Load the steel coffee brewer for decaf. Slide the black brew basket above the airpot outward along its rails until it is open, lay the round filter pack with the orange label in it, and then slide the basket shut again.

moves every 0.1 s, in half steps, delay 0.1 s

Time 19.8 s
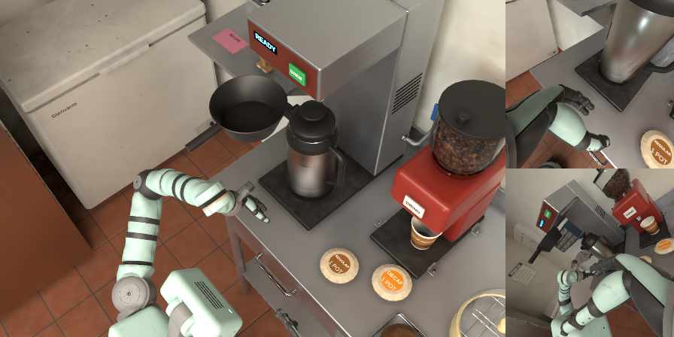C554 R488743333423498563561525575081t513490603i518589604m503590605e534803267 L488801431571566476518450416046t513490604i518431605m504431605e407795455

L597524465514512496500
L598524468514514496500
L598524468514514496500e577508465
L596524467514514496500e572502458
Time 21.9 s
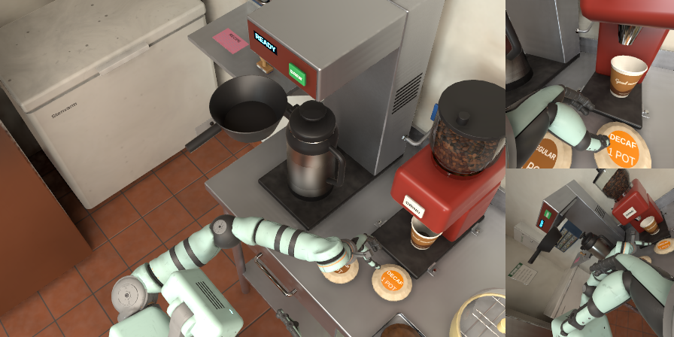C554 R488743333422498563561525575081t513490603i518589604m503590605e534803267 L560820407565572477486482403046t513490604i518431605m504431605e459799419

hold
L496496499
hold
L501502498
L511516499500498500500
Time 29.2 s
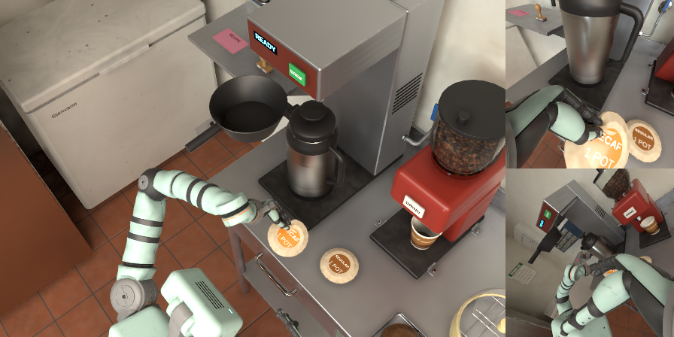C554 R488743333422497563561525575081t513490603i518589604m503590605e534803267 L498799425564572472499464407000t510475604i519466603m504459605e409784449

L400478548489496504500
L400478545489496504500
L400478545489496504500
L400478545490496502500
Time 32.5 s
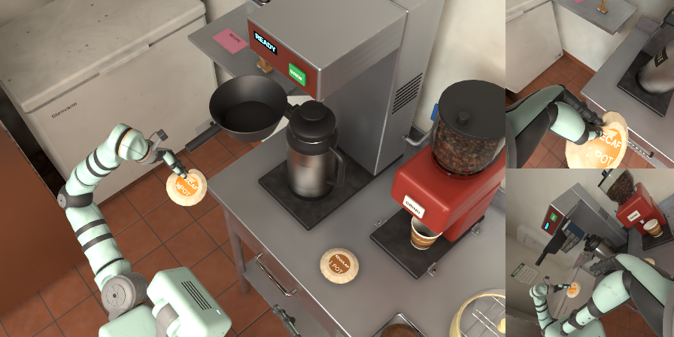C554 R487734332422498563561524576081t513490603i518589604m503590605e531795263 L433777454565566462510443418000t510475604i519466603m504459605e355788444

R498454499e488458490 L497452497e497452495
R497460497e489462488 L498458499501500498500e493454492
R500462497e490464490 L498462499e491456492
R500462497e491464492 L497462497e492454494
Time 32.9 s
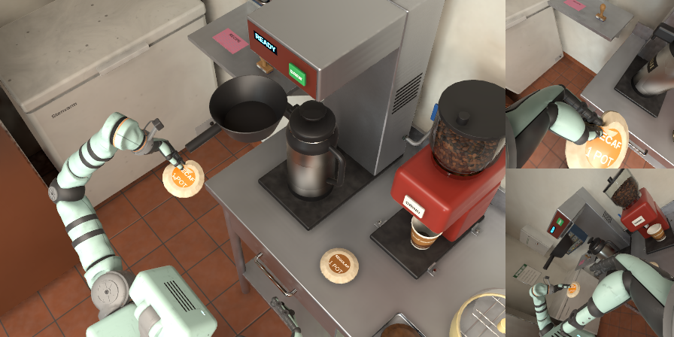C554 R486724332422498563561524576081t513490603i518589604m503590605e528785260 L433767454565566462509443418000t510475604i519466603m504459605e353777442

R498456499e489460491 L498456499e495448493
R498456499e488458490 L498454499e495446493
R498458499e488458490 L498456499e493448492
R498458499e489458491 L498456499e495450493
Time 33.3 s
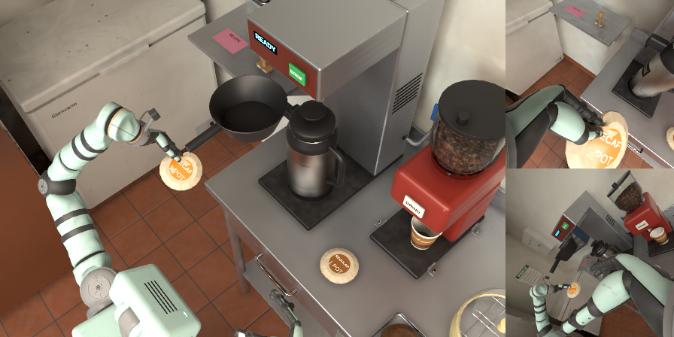C554 R486715332422498563561524576081t513490603i518589604m503590605e526776258 L433758454565566462509443418000t510475604i519466603m504459605e351766441

R498456499e489458491 L498456499e498450493
R500458500e491460492 L500458500e499454494
R500460497e492462494 L498460499e500458497
R500458497e491458492 L498458499e498454496
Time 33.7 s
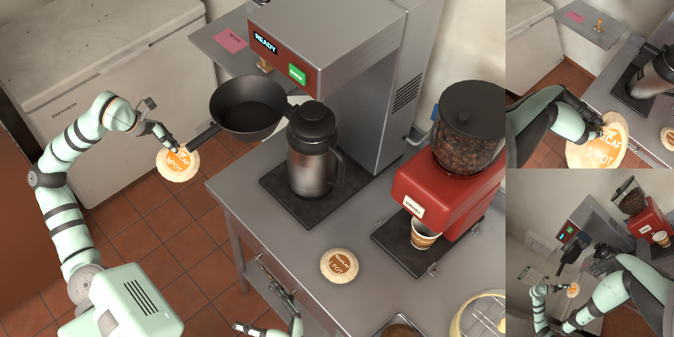C554 R486706332422498563561524576081t513490603i518589604m503590605e523767256 L433749454565566462509443418000t510475604i519466603m504459605e350755439

R498454499e491456492 L498454499e499450494
R498456499e489458494 L500456497e501454496
R498460499e491462495 L500460497e503458497
R500464500e494466495 L500464500e500462497
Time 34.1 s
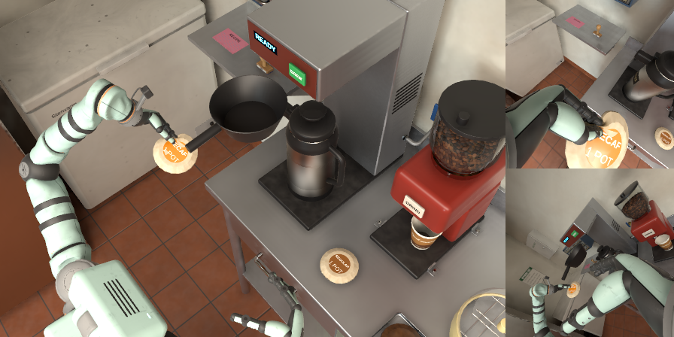C554 R486697332422498563561524576081t513490603i518589604m503590605e521757254 L433740454565566462509443418000t510475604i519466603m504459605e350745438

R500462500e492462494 L500460500e501460498
R498458499e492458494 L498458499e500456497
R498456496e492458494 L497456497e499452494
R500458497e493460497 L497458497e503456497
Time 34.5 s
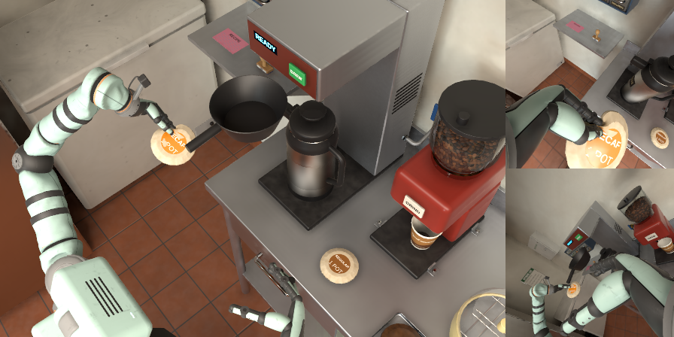C554 R487688332422498563561524576081t513490603i518589604m503590605e519749253 L433732454565566462509443418000t510475604i519466603m504459605e349735437

R498462499e494462498 L500460497500500500500e504460498
R500462500e495462496 L501462498e504460498
R500460500e493460497 L500460500e503460497
R498464499e495464496 L498462499e501464498
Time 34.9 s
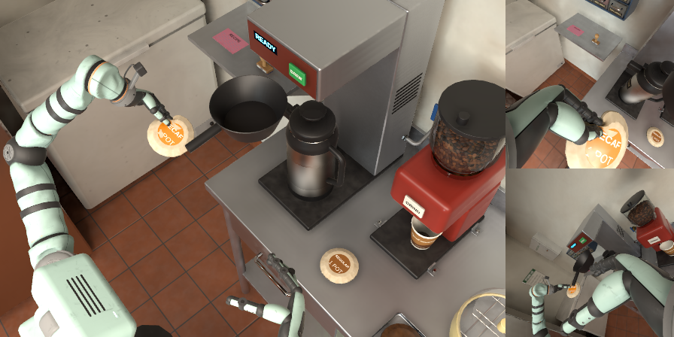C554 R487680332422498563561524576081t513490603i518589604m503590605e517740252 L433723454565566462509443418000t510475604i519466603m504459605e349726436

R498462499e495464496 L497462497e501462498
R500460497499500502500e495462496 L498462499e501460498
R498462496e495462496 L498460499e503460500
R498458499e495460496 L498458499e503458500
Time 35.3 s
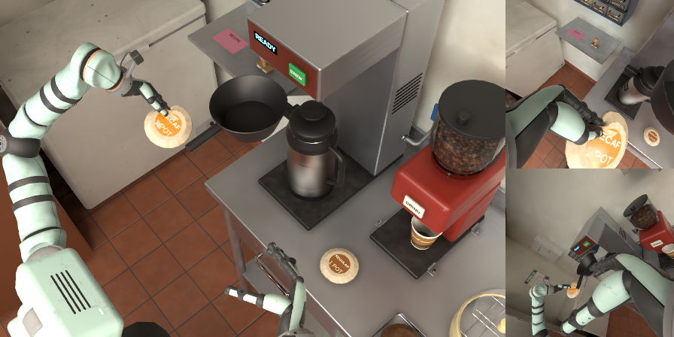C554 R487671333422498563560525576081t513490603i518589604m503590605e516731251 L433715454565566462509443418000t510475604i519466603m504459605e349718436

R500456500e495456496 L498458499499500502500e504456498
R500458500e497458497 L500458500e504458498
R498460499e497462497 L500458500e501460498
R498462499e497462497 L500460497e500460500
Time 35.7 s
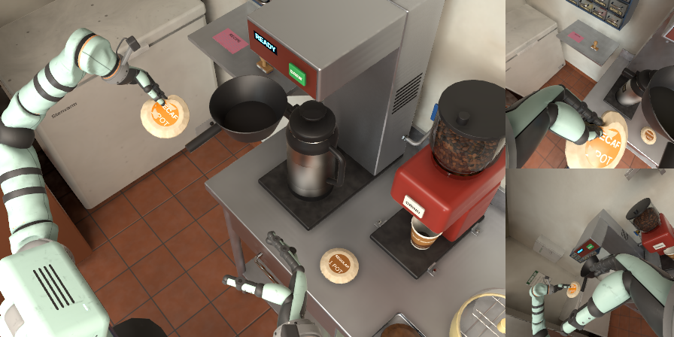C554 R487662333422498563560525576081t513490603i518589604m503590605e515722251 L434706455564566461510443419000t510475604i519466603m504459605e350708435

R500458497e497458497 L498458496e500458500
R500458497e497458495 L498458499e498458499
R498464499e497462495 L498462499e498460499
R498468499e497466495 L498468499e497466500
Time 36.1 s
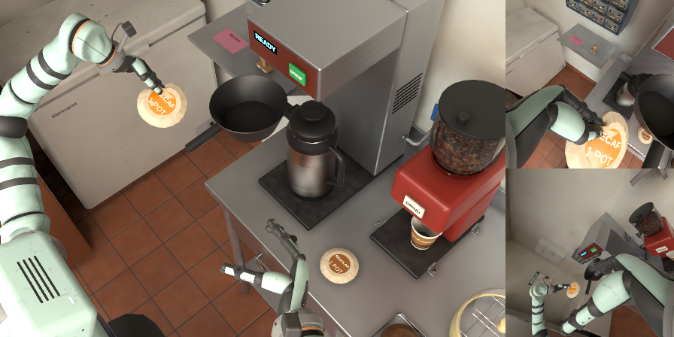C554 R488655333422498563560525576081t513490603i518589604m503590605e514713250 L434698455565566461510443419000t510475604i519466603m504459605e350699435

R498474499e498474496 L498476499e499474502
R498482499e498482496 L498480499e500482500
R498490499 L498488499e502492501
hold
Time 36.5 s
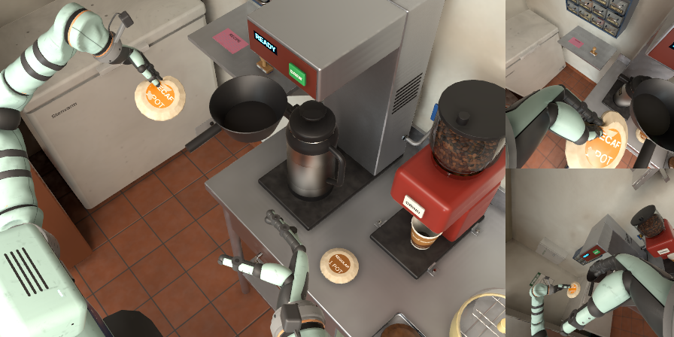C554 R488649333422498563560525576081t513490603i518589604m503590605e514707249 L434693455565566461510443419000t510475604i519466603m504459605e349693435

hold
R498496496
hold
hold
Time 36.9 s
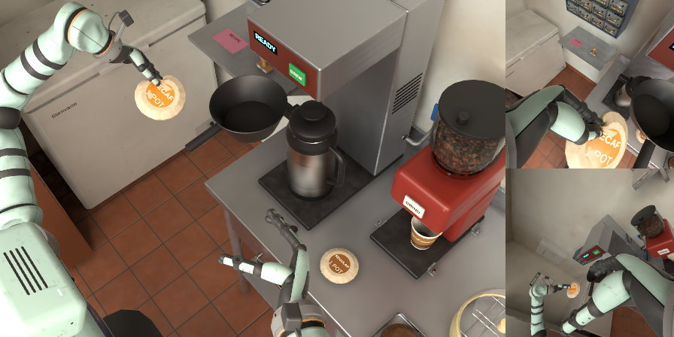C554 R488648333422498563560525576081t513490603i518589604m503590605e514707248 L434692455564566461510443419000t510475604i519466603m504459605e349693435

L517486495502500501500
L538476497504502501500
L565472499507504501500
L587472498509504502500
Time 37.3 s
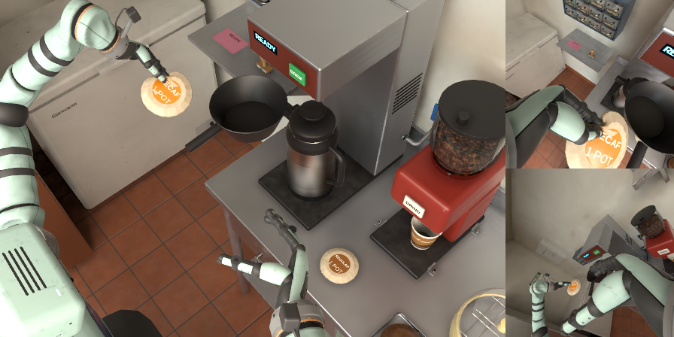C554 R488648333422498563560525576081t513490603i518589604m503590605e514707248 L440689455564567462509444417000t510475604i519466603m504459605e354691436

L598480497512502502500
L603490496510502500500
L605494497510502500500
L602498497513502500500
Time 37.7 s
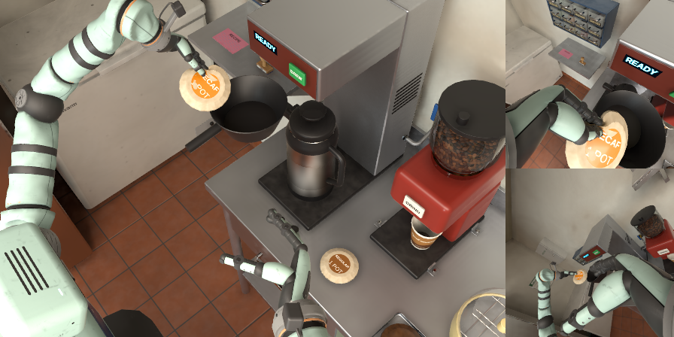C554 R488648333422498563560525576081t513490603i518589604m503590605e514707248 L462687455561571465508450414000t510475604i519466603m504459605e374687436

L589516497516504500500
L571538498519504502500
L541558500520502503500
R494496501 L513570500522500502500
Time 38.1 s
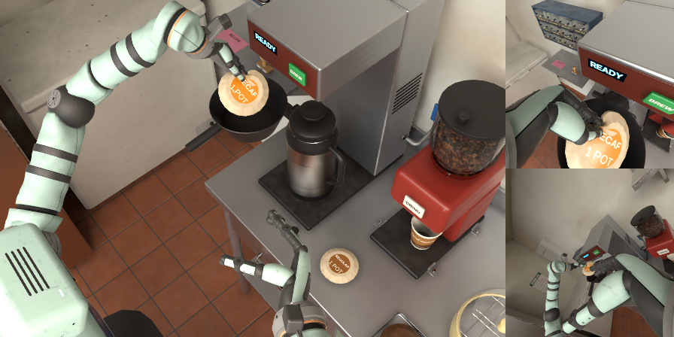C554 R488648333422498563560525576081t513490603i518589604m503590605e514706248 L481693455558577472506461408000t510475604i519466603m504459605e392686433

L499562502517500501500
L494548501510500503500
L495540503506500502500
L497532503
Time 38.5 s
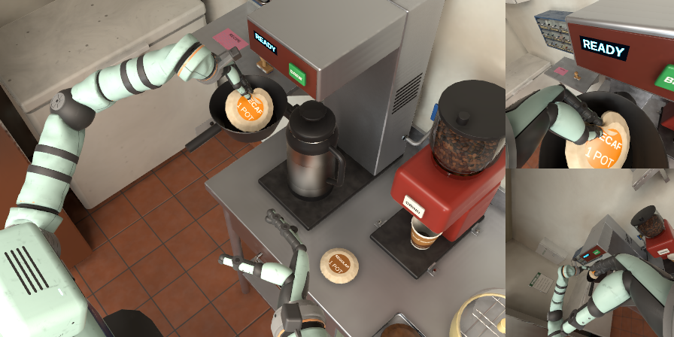C554 R488648333422498563560525576081t513490603i518589604m503590605e514706248 L482707456556581481507472404000t510475604i519466603m504459605e390693436

L499528502
L497526503
L496514502
hold
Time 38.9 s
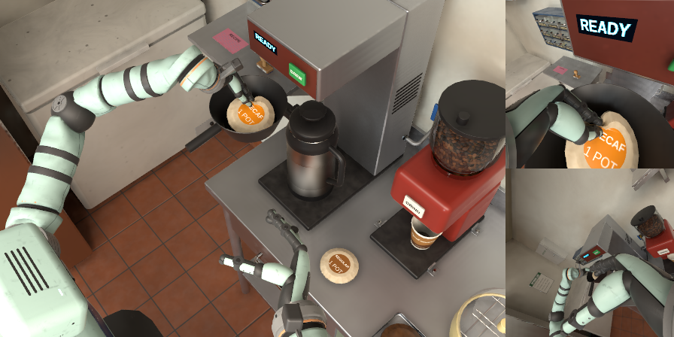C554 R488648333422498563560525576081t513490603i518589604m503590605e514706248 L482714457556581481507473404000t510475604i519466603m504459605e388697438

hold
hold
hold
hold
L498496496t504486496i498502499m500502498
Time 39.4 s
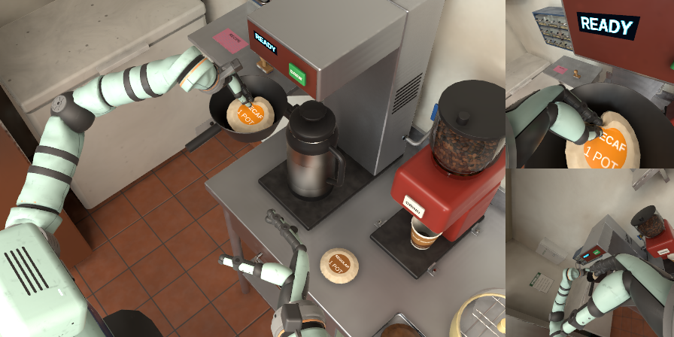C554 R488648333422498563560525576081t513490603i518589604m503590605e514706248 L482714457556581481507472404000t510475604i519466603m504459605e388697438

L498494493t503496499i500491503m499492501
L498494493t503506500i501478503m499483500
L498494493t502510500i500474502m499481500
L498494490t501512500i499477500m500482499
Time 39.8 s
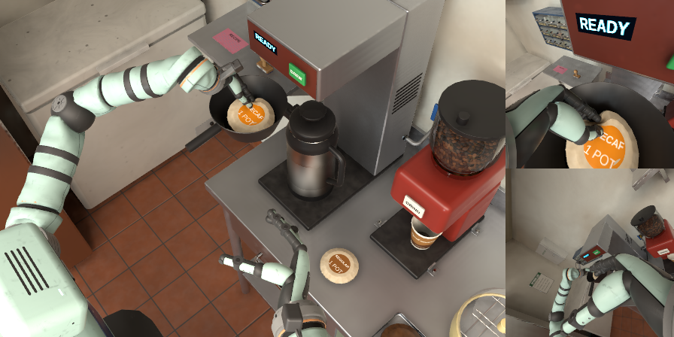C554 R488648333422498563560525576081t513490603i518589604m503590605e514706248 L482713456556581481507472404012t512476604i519454606m503448605e388697438

L496492492t500507500i499486499
L493480492i499495499m500496500
L490464490
L487454487
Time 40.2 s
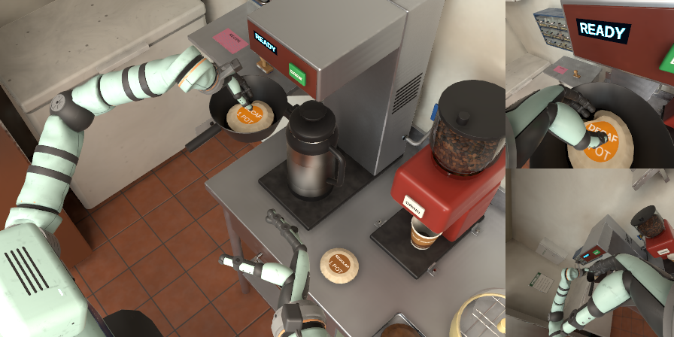C554 R488648333422498563560525576081t513490603i518589604m503590605e514706248 L482710454556581481507472404037t512485604i517436605m503435605e388696438

L484452485498498499500e501482493
L472458477494492498500e490486497
L460470473490486497500
L449482467487480494500
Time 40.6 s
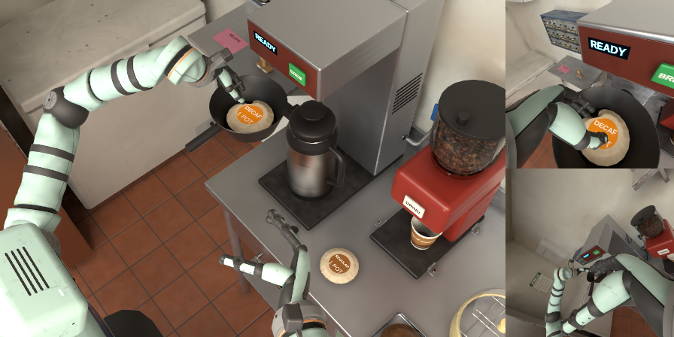C554 R488648333422498563560525576081t513490603i518589604m503590605e514706248 L477701450558579481511469405037t512485604i517436605m503436605e387691436

L440492462482476493500
L436496459479474494500
L436496459479474494500
L436498459479474494500
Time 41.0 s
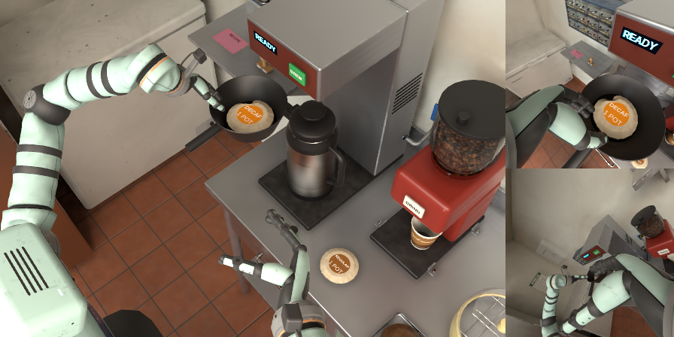C554 R488648333422498563560525576081t513490603i518589604m503590605e514706248 L465700442566573483526457414037t512485604i517436605m503436605e377690437

L437498460479474494500
L439496458479474494500
L439496458479474494500
L442498461481476495500
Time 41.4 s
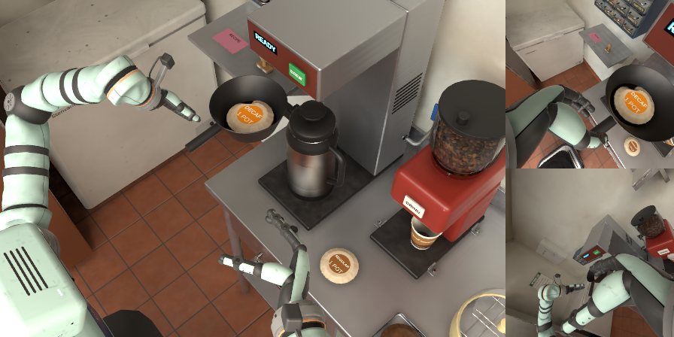C554 R488648333422498563560525576081t513490603i518589604m503590605e514706248 L452699433574566487539443428037t512485604i517436605m503436605e367690438

L449498467483478496500
L462498474487484497500
L474498482491490498500
L486498492
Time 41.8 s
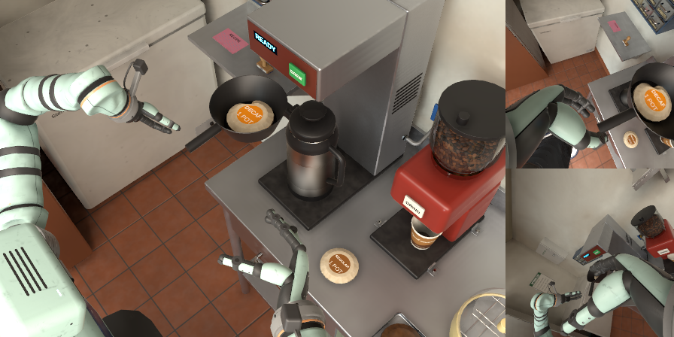C554 R488648333422498563560525576081t513490603i518589604m503590605e514706248 L442699426578562491546434441037t512485604i517436605m503436605e360691437

L495498496
L498498499499500502500
hold
L497500497
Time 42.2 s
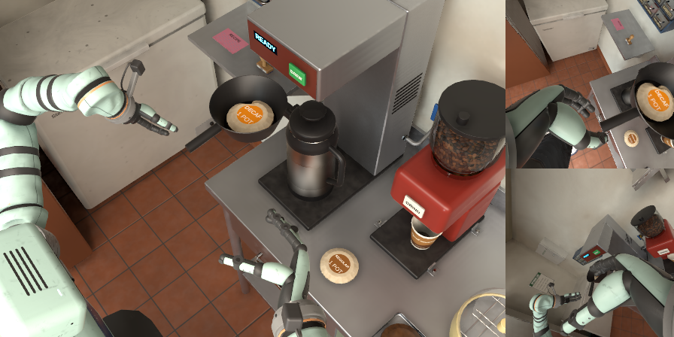C554 R488648333422498563560525576081t513490603i518589604m503590605e514706249 L442699426578562491547433442037t512485604i517436605m503436605e359691437

L502512494
L511526493e514518508
L518538494e518526512
L525546494
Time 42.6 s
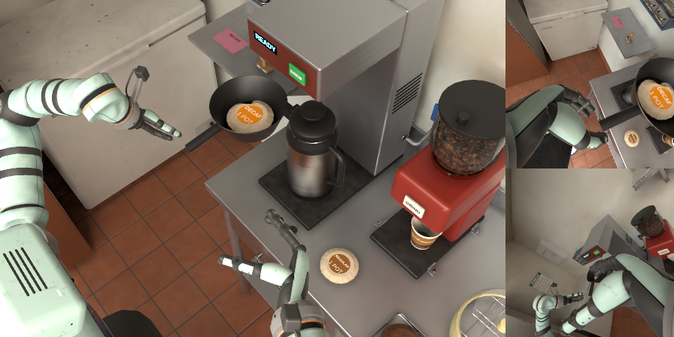C554 R488648333422498563560525576081t513490603i518589604m503590605e514706248 L444704425578562491547433442037t512485604i517436605m503436605e360692438

L530540498
L532528502t500497500i500502500m500502500
L527516504t500495500i500504500m500504500
L522510505m500504500
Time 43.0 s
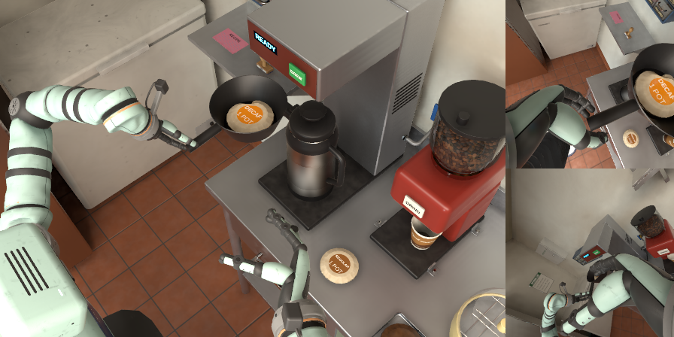C554 R488648333422498563560525576081t513490603i518589604m503590605e514706249 L451712425577563491547433442035t513484604i517437605m503437605e366697440

L512504502498500499500t500496500i501504500m500504500
L503500500t500496500i501504500m500504500
Lt500496500m500504500
Lt500496500i500499500m500504500
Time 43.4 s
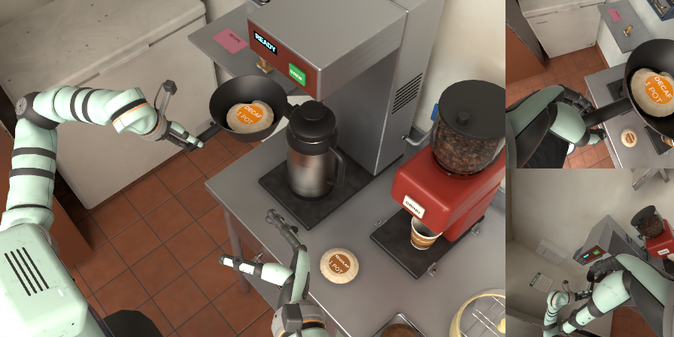C554 R488648333422498563560525576081t513490603i518589604m503590605e514706248 L454713426578562491547433443025t513479604i518441605m503442605e369698440

Lt500496500m500504500
Lt500496500m500505500
Lt500496500m500499500
Lt500496500i500499500
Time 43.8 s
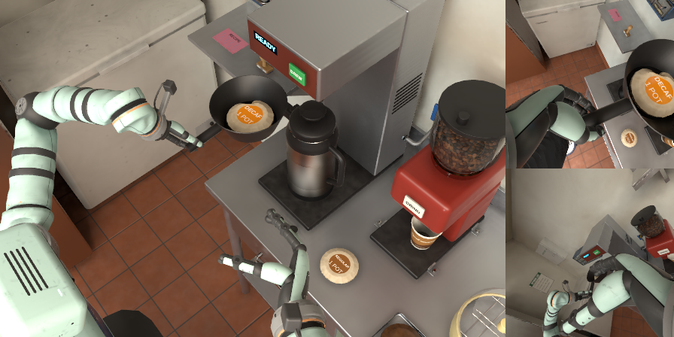C554 R488648333422498563560525576081t513490603i518589604m503590605e514706249 L454713426578562491547433443019t513474604i518440605m503445606e369698440

Lt500496500
L500498500t500496500
L510498510t500496499i500502500m500502500
L525498523t501491497i499506499m500505499
L544498538t501492497m500504499
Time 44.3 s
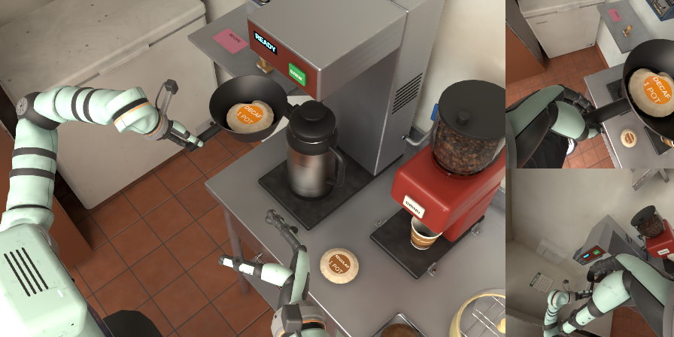C554 R488648333422498563560525576081t513490603i518589604m503590605e514706248 L455713427578562491547433443018t512472605i518439605m503443605e369698440

L558498552t502492497
L566498558t503491497i500505499m501502499
L568496560t503489496i500506499m501503499
L566496561t503487495i500507498
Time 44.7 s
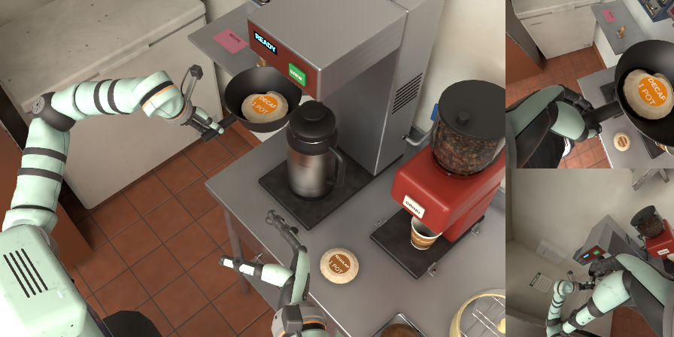C554 R488648333422498563560525576081t513490603i518589604m503590605e514706249 L468713437577563490547433443013t511470604i517442605m503446605e379698440

L566496561t503486494i500508498m500504498
L562496557t503484493i500510497m500505498
L554496551
L539496541t504484494
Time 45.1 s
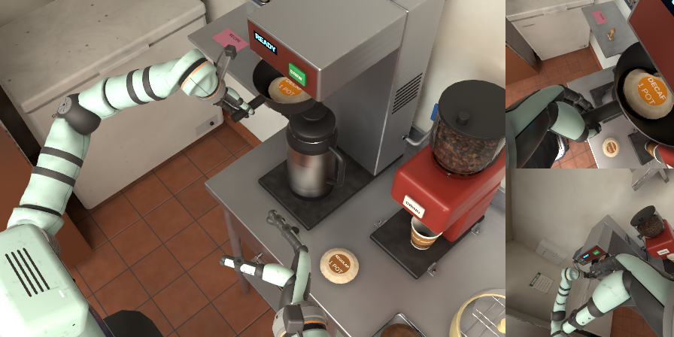C554 R488648333422497563560525576081t513490603i518589604m503590605e514706248 L484713449577563490547433443012t511469603i517443604m504447604e393698437

L526496531i500511497
L518496525
L514496521
L504496514
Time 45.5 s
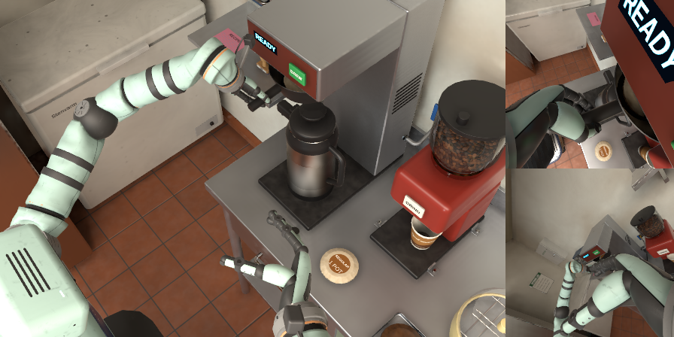C554 R489648333422497563560525576081t513490603i518589604m503590605e514706248 L492714456577563490547433443011t512469603i518443604m504447604e401698434

hold
hold
hold
Lt502491497i500505499m500502499
Lt500499500i500501500m500501500
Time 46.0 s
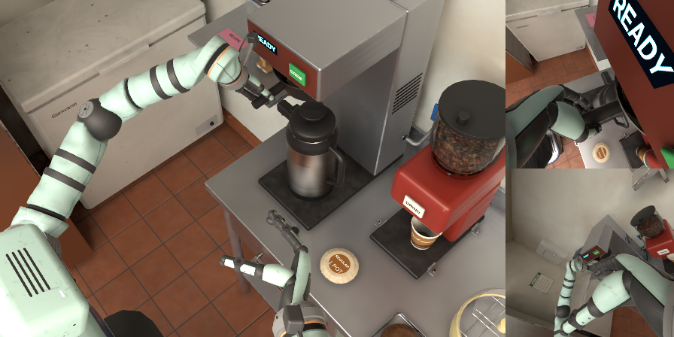C554 R488648333422497563560525576081t513490603i518589604m503590605e514706248 L494714458578562491547433443011t512469603i518443604m504447604e403698433

Lt500501500i500499500m500499500
Lt500501500i500498500m500498500
Lt500501500i500498500m500497500
Li500498500
Lt501500499i500500499
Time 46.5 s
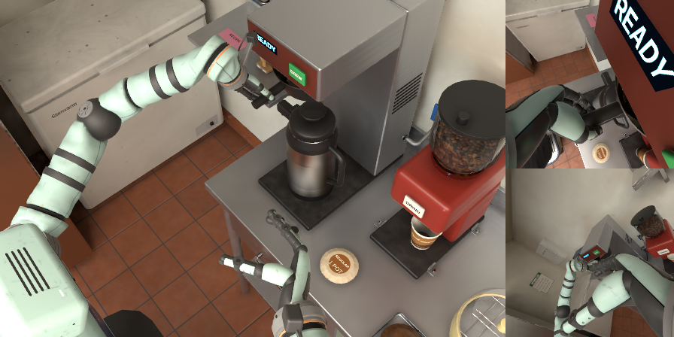C554 R488648333422498563560525576081t513490603i518589604m503590605e514706248 L493713458578562491547433443016t511472604i518441605m504445605e403698433

Li500502500
L486492499t502505499i500498500m500496500
L470482496t502515500i500490501m500490500
L455476492t502524500i500484501m500485500e469496513
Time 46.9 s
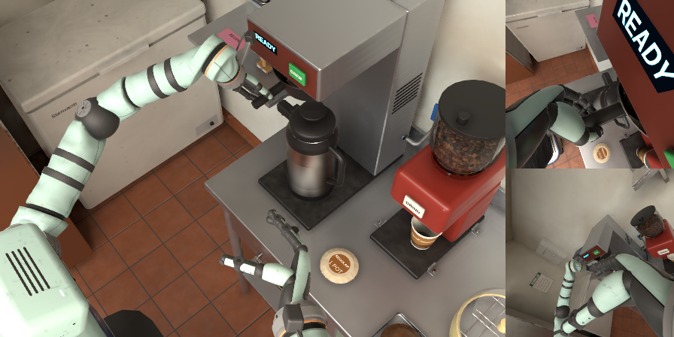C554 R488648333422497563560525576081t513490603i518589604m503590605e514706248 L492713458578562491547433443022t512476603i518440605m503442605e402697434

L447474486t501520501i500484501m500485501e460496514
L436474474t500512500i500491500m500489500e449492515
L423474459i500498499
L419476450
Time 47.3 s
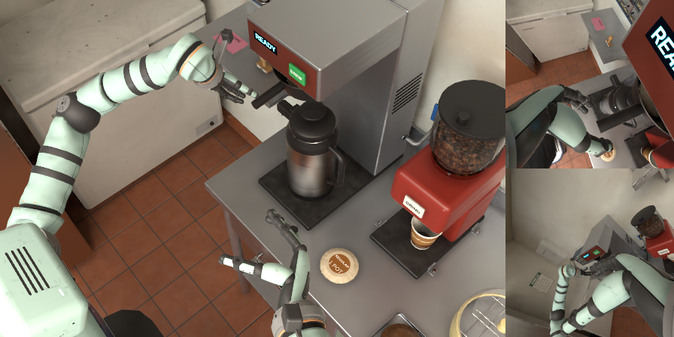C554 R488648333422498563560525576081t513490603i518589604m503590605e514706248 L479707453578562491547433443060t513497604i518424606m503425605e392696437

L422480450
L437482457
L454486468
L472490480
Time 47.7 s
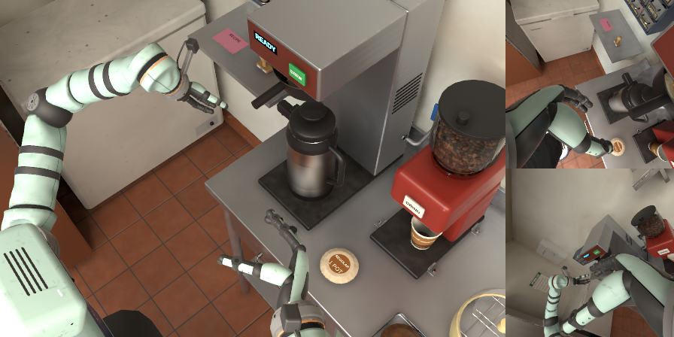C554 R488648333422498563560525576081t513490603i518589604m503590605e514706248 L464704443578562491547433443060t513497604i518425605m503424605e377694439

L488494493
hold
L498498499
hold
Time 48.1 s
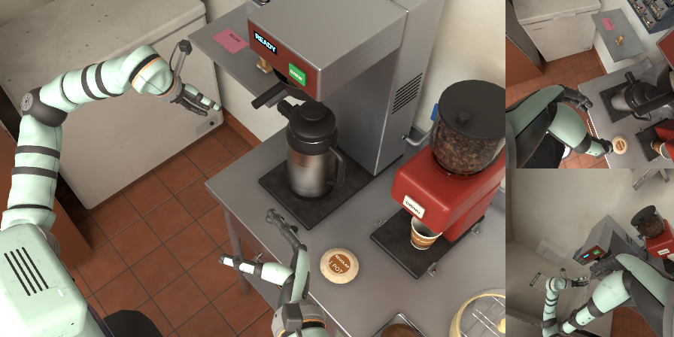C554 R488648333422498563560525576081t513490603i518589604m503590605e514706249 L462703442578562491547433443060t513497604i518425605m503424605e374693439

L503500503t500492500i500507500m500506500
L517504511t500488500m500511500
L538510520t500493500i500507500m500511500
L557516531t500495500i500506500m500505500
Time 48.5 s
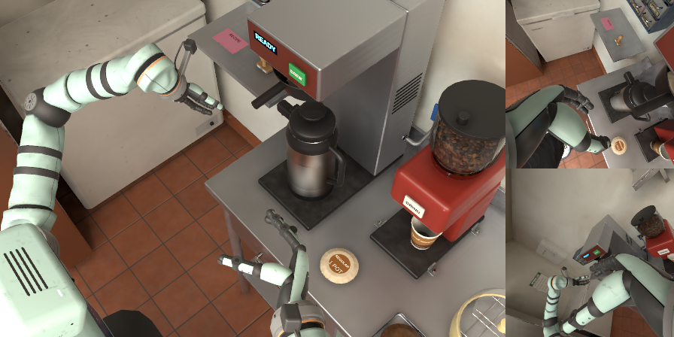C554 R488648333422498563560525576081t513490603i518589604m503590605e514706248 L465704444578562490547433443046t513490604i518431605m503431605e376693439

L566522535t500496500m500503500
L566522535t500495500m500501500
L557520531t500499500m500502500
L546516519t500497500i500503500
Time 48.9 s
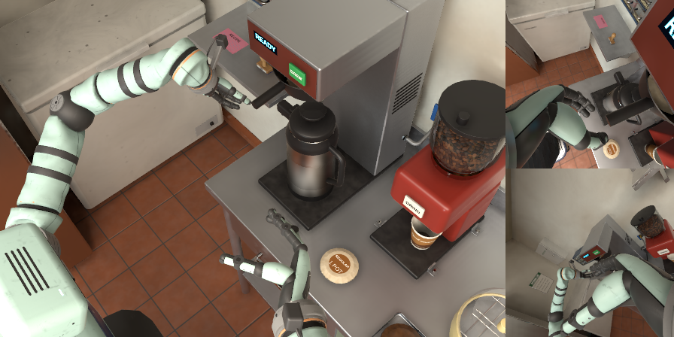C554 R488648333422498563560525575081t513490603i518589604m503590605e514706249 L480709452577563490547433443037t513485604i518436605m503435605e388695438

L534512512t500492499i500506499m500503499
L527510509t500496500i500503500m500504500e536516493
L519508505t500497501i500503501m500504501
L509504502t500498501i500502501m500504501
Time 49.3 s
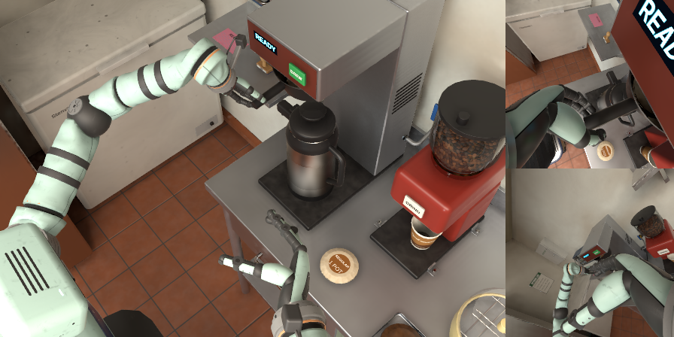C554 R488648333422498563560525576081t513490603i518589604m503590605e514706248 L488713455577563490547433443029t513480604i518440604m504439605e397698436

L502500501i500504500m500505500
Lt500495500i500505500m500506500
Lt500495500i500503500m500506500
Lt500495500i500499500m500505500
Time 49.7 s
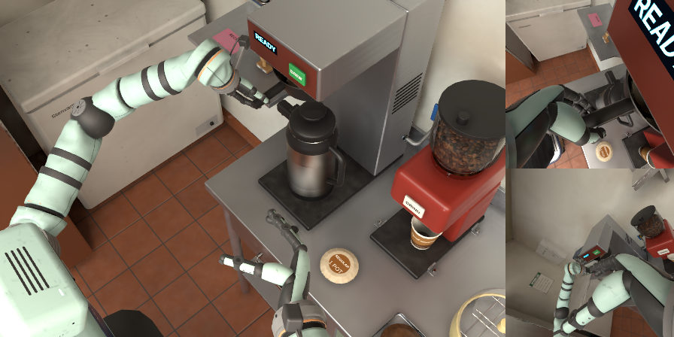C554 R488648333422498563560525576081t513490603i518589604m503590605e514706248 L489713455578562491547433443021t513477605i518443605m504444606e399699435

Lt500495500i500499500m500500499
Lt500495500
Lt500494498i500506499m500505498
L500498500t501487495i499511497m500509497
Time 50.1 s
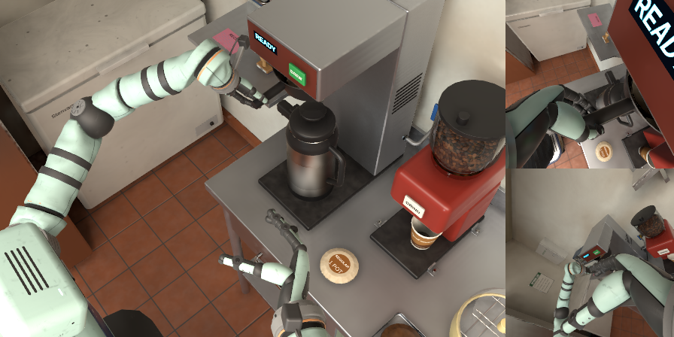C554 R488648333422498563560525576081t513490603i518589604m503590605e514706248 L489713455578562491547433443018t513473605i518442606m503444605e399699435

L505498507t502482492i499516495m500511496
L508496509i499514496m500509497
L510496510
L510496510
